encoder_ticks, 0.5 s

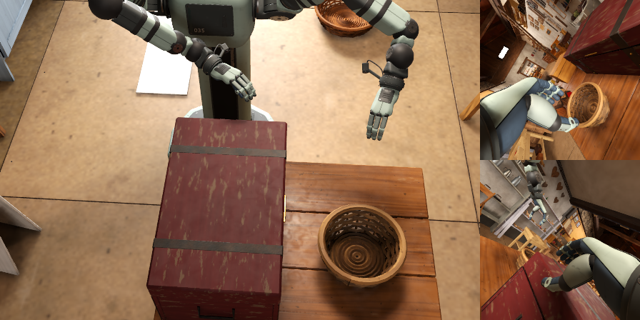R joints 131 10 53 137 -7 58 -45, 375 130 297, 37 56 -74, 52 54 66, 50, tips 13 8 105, 18 71 106, 3 71 105, -10 71 102. L joints 146 25 -59 85 -70 -10 -34, 503 486 324, 31 -3 -95, -89 35 -30, 50, tips 13 -8 105, 18 -70 106, 4 -71 105, -10 -71 102. Torso joints 672. Camera 1429 222 1521, -56 -6 -83, -8 100 -2
3538,2162,2647,3604,1971,2705,1540,50,13,8,105,18,71,106,3,71,105,-10,71,102,3711,2327,1382,3017,1248,1938,1656,50,13,-8,105,18,-70,106,4,-71,105,-10,-71,102,672

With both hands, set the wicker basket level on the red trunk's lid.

3311,1960,2689,3430,1865,2807,1277,50,13,7,105,18,71,106,3,70,105,-10,71,102,3554,2368,1482,2907,1297,2029,1539,50,13,-8,105,18,-71,106,3,-71,105,-10,-71,102,671
